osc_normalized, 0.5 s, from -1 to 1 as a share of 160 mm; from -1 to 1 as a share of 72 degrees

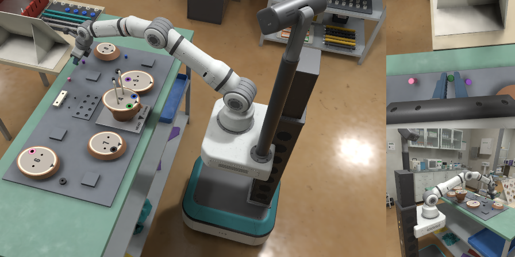R 864 -112 59, 45 0 -89, 1 -100 0, 13. Base. Camera 4 1051 1293, 14 -59 -79, -96 -26 3

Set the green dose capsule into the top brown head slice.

[-0.529, 0.111, 0.163, 0.000, 0.000, 0.000, 0.82, 0.000, 0.000, 0.000]
